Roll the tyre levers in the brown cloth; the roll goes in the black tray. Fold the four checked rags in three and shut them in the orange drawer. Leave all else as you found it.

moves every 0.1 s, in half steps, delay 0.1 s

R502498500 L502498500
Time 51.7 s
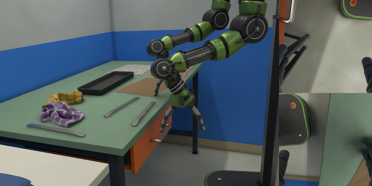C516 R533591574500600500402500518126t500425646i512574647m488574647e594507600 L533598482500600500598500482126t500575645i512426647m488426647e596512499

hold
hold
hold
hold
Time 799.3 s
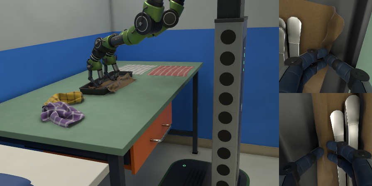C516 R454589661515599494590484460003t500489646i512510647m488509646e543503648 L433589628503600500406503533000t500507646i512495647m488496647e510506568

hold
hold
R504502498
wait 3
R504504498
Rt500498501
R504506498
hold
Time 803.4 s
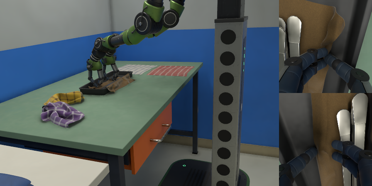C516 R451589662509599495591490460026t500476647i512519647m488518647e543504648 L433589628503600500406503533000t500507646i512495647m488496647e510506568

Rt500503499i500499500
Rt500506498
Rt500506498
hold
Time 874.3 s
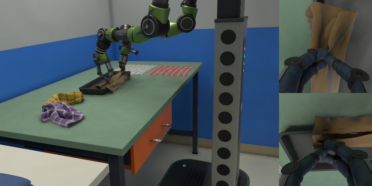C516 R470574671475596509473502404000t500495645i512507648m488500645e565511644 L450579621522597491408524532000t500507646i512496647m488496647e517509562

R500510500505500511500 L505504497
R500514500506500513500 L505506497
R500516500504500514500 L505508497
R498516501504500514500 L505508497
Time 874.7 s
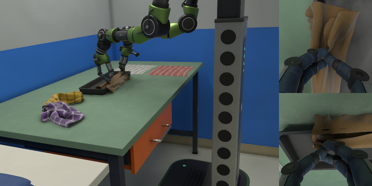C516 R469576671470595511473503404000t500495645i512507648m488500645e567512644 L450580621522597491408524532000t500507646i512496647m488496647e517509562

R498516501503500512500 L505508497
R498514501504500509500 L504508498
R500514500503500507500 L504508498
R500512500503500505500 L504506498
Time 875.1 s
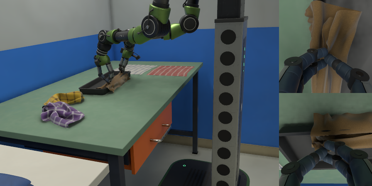C516 R468579671464592513473503404000t500495645i512507648m488500645e569512644 L451582621522597491408524532000t500507646i512496647m488496647e517509562

L502504499
R502504499502500504500
hold
L502500499
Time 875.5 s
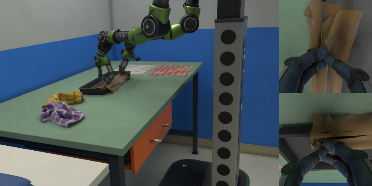C516 R468580671462591514473503404000t500495645i512507648m488500645e569512644 L451582621522597491408524532000t500507646i512496647m488496647e517509562

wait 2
R500496500
R498494501501500502500 L500498500501500502500
R496492500502500504500 L500496500
R494490501503500505500 L498496501502500504500
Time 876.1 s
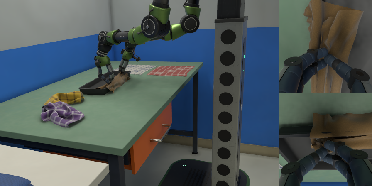C516 R468580671461591514473504404000t500495645i512507648m488500645e570512644 L451583621522597491408524532000t500507646i512496647m488496647e517509562

R492492502503500507500 L498496501502500504500
R491494504503500507500 L498498501502500504500
R493498503503500507500 L500498500502500504500
R495500503
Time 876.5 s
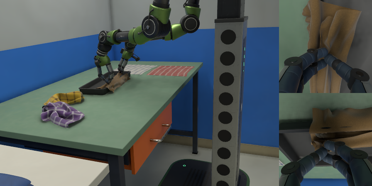C516 R467579672458590516473504404000t500495645i512507648m488500645e570512644 L450582621520598492408522532000t500507646i512496647m488496647e518509562

R496500502502500504500
hold
R500498500
hold
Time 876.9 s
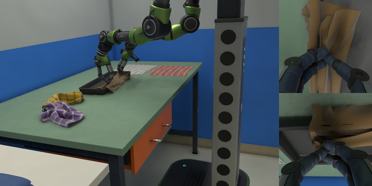C516 R466579672456588517473505404000t500495645i512507648m488500645e570512644 L450582621519598492408521533000t500507646i512496647m488496647e518509561

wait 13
R502496499 L502498499501500502500
R502494499 L500496500
R502490499 L500494500502500504500
R500488500 L500492500
R500486500 L499490498502500504500
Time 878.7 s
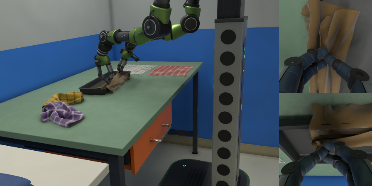C516 R466578672456588517473504404000t500495645i512507648m488500645e570512644 L450582621518598493408520533000t500507646i512496647m488496647e519510561

R498486501 L499490498502500504500
R498488501 L497490499503500505500
R496490502 L496490502503500507500
R496492502 L496492502502500508500
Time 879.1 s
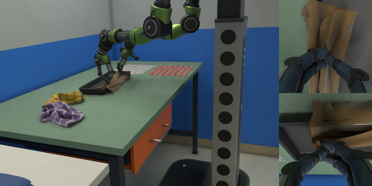C516 R465577673456588517473504404000t500495645i512507648m488500645e570512644 L450581621517598494407518533000t500507646i512495647m488496647e519510560

R496494502 L498494501
R498496501 L498496501502500504500
hold
hold
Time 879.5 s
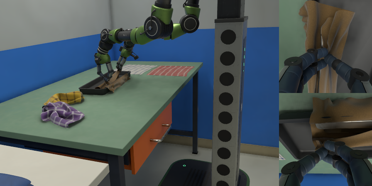C516 R464576673456588517473504404000t500495645i512507648m488500645e569512644 L449580622513599494407514533000t500507646i512495647m488496647e520510560

L502498499
hold
hold
R502498499
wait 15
R504498498 L504500498
R505500497 L505500497
R507500497 L507500497
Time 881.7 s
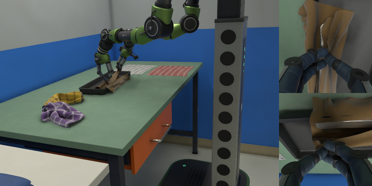C516 R464576673456588517473505404000t500495645i512507648m488500645e569512644 L449580622513599495407514533000t500507646i512495647m488496647e520510560

R509500496 L509498496
R509500496 L509500496
R509502496 L509502496
R507506497 L507504497
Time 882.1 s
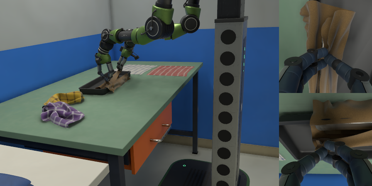C516 R465576672456588517473505404000t500495645i512507648m488500645e570512644 L450580621513599495407514533000t500507646i512496647m488496647e521511559

R507508497 L504506498
R507508497 L502508499
R506508499 L502508499
R506508499 L502508499
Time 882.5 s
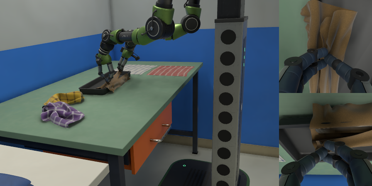C516 R466577672456588517473505404000t500495645i512507648m488500645e571512644 L450581621513599495407514533000t500507646i512496647m488496647e522511559

R506508499 L502506499499500498500
R507508497 L502506499
R507508497 L502506499
R507508497 L502504499499500498500
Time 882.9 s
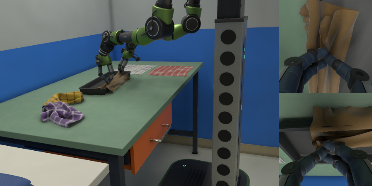C516 R467579672456588517473505404000t500495645i512507648m488500645e572512644 L450582621514599495407515533000t500507646i512495647m488496647e521510559

L502504499
hold
L502500499
R502500499
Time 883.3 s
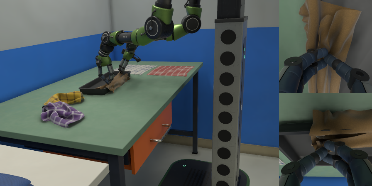C516 R468580672456588517473505404000t500495645i512507648m488500645e572512644 L451583621514599494407515533000t500507646i512495647m488496647e521510559

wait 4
R502500499499500498500 L502500499499500498500
R502504499498500496500
R504506498497500495500 L502502499498500496500
R504506498497500493500 L502504499498500496500
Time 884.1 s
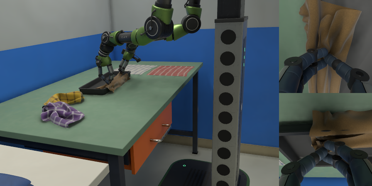C516 R468580672457589516473504404000t500495645i512507648m488500645e571512644 L451583621515599494407516533000t500507646i512496647m488496647e520510560

R504506498496500491500 L502504499498500496500
R502506499496500491500 L504504498498500496500
R502508499496500491500 L504504498498500496500
R502508499496500491500 L502504499497500495500
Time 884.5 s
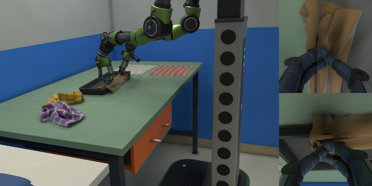C516 R468581671461591514473504404000t500495645i512507648m488500645e570512644 L451584621517598493407518533000t500507646i512496647m488496647e519510560

R502510499498500490500 L502504499
R502508499496500491500 L502506499498500496500
R502506499 L503506496498500496500
R502496499500500500500 L502498499500500500500
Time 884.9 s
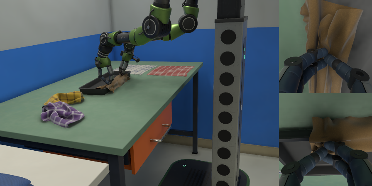C516 R468583671466593513473503404000t500495645i512507648m488500645e567512644 L451584621519598492408521533000t500506646i512495647m488496647e518509562

L501498497
hold
hold
hold
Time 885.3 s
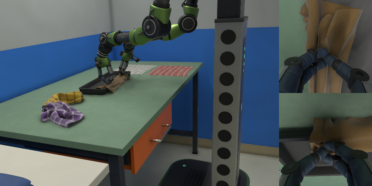C516 R468583671466593513473503404000t500495645i512507648m488500645e567512644 L451584621519598492408521533000t500506646i512495647m488496647e518509562

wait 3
R502500499499500498500 L502500499499500498500
R501500497498500496500
R499502498
R499502498498500496500
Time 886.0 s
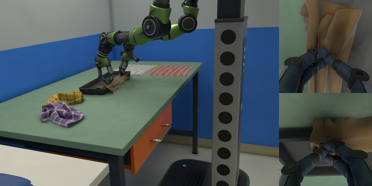C516 R468583671466593512473503404000t500495645i512507648m488500645e566512644 L451584621520598492408521533000t500506646i512495647m488496647e518509562

R500502500497498495500
R500502500
R500502500497500495500
hold
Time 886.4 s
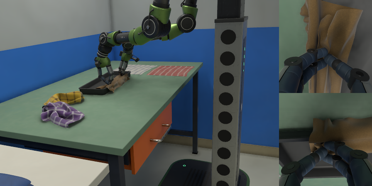C516 R468583671469594511474502404000t500495645i512507648m488500645e565511644 L451584621520598492408522532000t500506646i512495647m488496647e518509562

R500502500498500496500
hold
hold
hold
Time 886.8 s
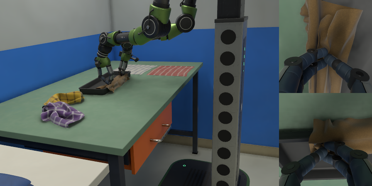C516 R468584671471595510474502404000t500495645i512507648m488500645e563511644 L451584621520598492408522533000t500506646i512495647m488496647e518509562

R503500501i500485493 L504496498t500483491i500513494m500513494
R504498503t500507495i500491495m500499498 L505494497t500489494i500507496m500508496
R504498505t500494499i500504498m500511501 L505492497t500500497i500498498m500497498
R504496505t500485500i500512499m500516501 L504492498t500508499i500491499m500490499
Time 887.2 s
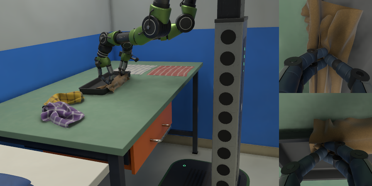C516 R468584672471595510474502404000t500495644i512507647m488502645e563511644 L451584621520598492408522532000t500507646i512495647m488496647e518509562

R504494503t500484502i500514500m500517502 L504490498t500509500i500490500m500489500
R503494501i500514500 L502490499t500509501m500491501
R503492501i500510500 L502490499t500504501m500496501
R502492499t500499500 L502490499t500501500i500499500m500499500
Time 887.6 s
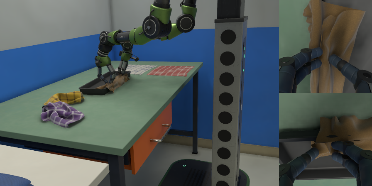C516 R468583672471595510474502404023t500479646i512520646m488519647e564511644 L451583621520598492408522533013t500516645i512486646m488486647e519510561

R502490499 L502490499
R500490500i500500501 L502490499
R500490500i500497501 L502490499
R500490500i500496500 L502490499
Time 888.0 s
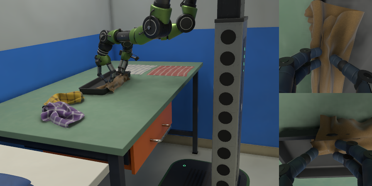C516 R468582672471595510474502404026t500479646i512524647m488520647e564511644 L451581621520598492408522533013t500516645i512485646m488485646e519510561

hold
Ri500498500
hold
Ri500499500
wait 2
R502496499501496497500 L502496499501500502500
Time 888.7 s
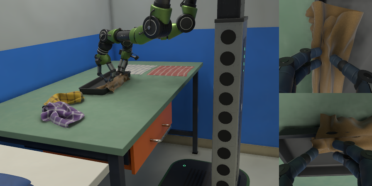C516 R468581672471595510474502404024t500479646i512520647m488520647e564511645 L451580621520598492408522533013t500516645i512485646m488485646e519510561

R504494498503492496500 L503494496502500504500
R505488496504484494500 L504490494503500505500
R506484495505476491500 L505486491504500509500
R506480493506470490500 L505482491505500511500
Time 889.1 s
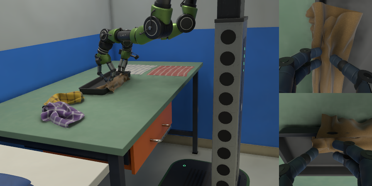C516 R468580672473596510479504402024t500479646i512520647m488520647e565511644 L451579620518598493408520533013t500516645i512485646m488485646e520510560

R506480493507466488500 L506482489506500513500
R507480492507464488500 L506480489504500514500
R508478494506464489500 L506482489503498512500
R508478494506464489500 L505480491503498512500
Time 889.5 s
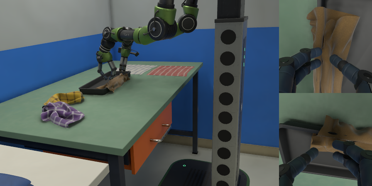C516 R469577671478597509498508400024t500479646i512520647m488520647e567512644 L452577619511599496406512533013t500516645i512485646m488485646e524511556

R506478495506466489500 L505482491506500513500
R506480495506466490500 L505482491506500513500
R508482494505468491500 L506482489505500511500
R506484495503472492500 L505484491504500509500
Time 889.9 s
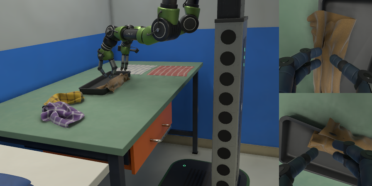C516 R470574670482598508519511402024t500479646i512520647m488520647e569512644 L452574617505600498406505533013t500516645i512485646m488485646e528512553

R505488496502480495500 L504490494
L501494497502500504500
hold
R502498499
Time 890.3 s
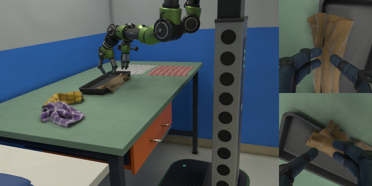C516 R471572670485599507529511405024t500479646i512520647m488520647e571512644 L452572616501600500406501533013t500516645i512485646m488485646e530513550

hold
hold
R500498500499498498500t500501500i500499500m500499500 L502498504
R497498499501494497500t500505499i500496499m500496499 L497500508503500501500
R492500502500488496500t500503500i500497500m500496500 L491502519504500500500
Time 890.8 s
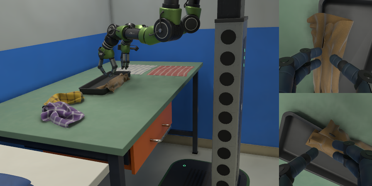C516 R471572670485599507531511405021t500480645i512519647m488519647e570512644 L452572617501600500406501533013t500516645i512485646m488485646e530513551

R488500503501482493500t500504499i500497499m500497499 L485504529505500497500
R482500504500476491500t500508497i500493498m500493498 L478504542509500496500
R478500504499470489500t500501500i500499500m500499500 L471506551511500495500
R476500505499466487500t500505498i500496499m500496499 L467506557514500496500
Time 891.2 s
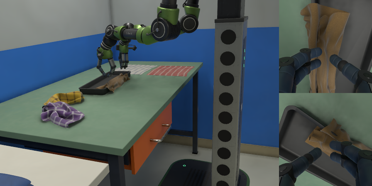C516 R469572670488599506540510409010t500486644i512514645m488514645e569512644 L449573622503600503406501533013t500516645i512485646m488485646e527512553

R474500506499464487500t500499501i500501501m500501501 L466508560514500496500
R472502506499462487500t500504499i500497499m500497499 L470510563515498495500
R470504507496460486500t500498501i500501500m500501500 L474514563514496493500
R469508506495460485500t500497502i500501501m500502501 L482520560513494494500
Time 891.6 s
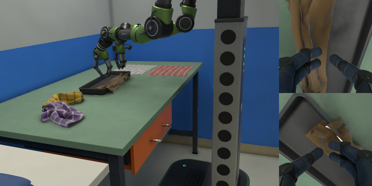C516 R464573671495600503559505419008t500488644i512513645m488512645e564511645 L444575632506599511405502533013t500516645i512485646m488485646e521510560

R468510506493460486500t500496502 L485524558511492495500
R469512504493462486500 L491526557511492495500
R468514506493462486500 L492528554511490495500
R469518506491462486500 L494530547509492496500
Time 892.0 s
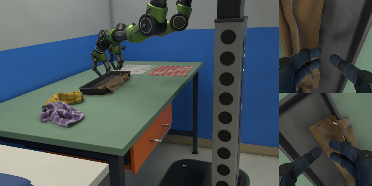C516 R459575672504600499575496434013t500484646i512515646m488515646e556509647 L441579642509598517404503529013t500516645i512485646m488485646e514507566

R471522505489464485500 L494534538507494497500
R474524506490468487500 L497536526505496497500
R478524506490474489500 L500534513
R485520505492480493500 L503528505
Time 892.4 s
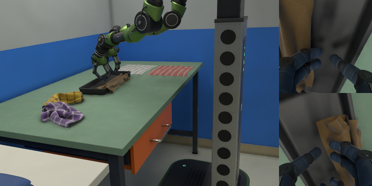C516 R454579673513599495586486451013t500484646i512515647m488515646e547505650 L440585648510597521403505525013t500516645i512485646m488485646e510504572

R492514502494486496500 L503518501
L502510499
hold
hold
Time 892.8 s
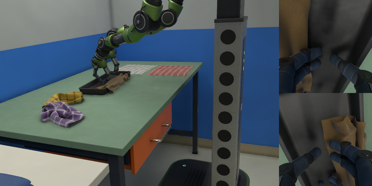C516 R452581673516598493589483458013t500484646i512515647m488515646e542503652 L440588649510597522403504525013t500516645i512485646m488485646e508503573

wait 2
L502500499
L502502499
L502504499
L502506499
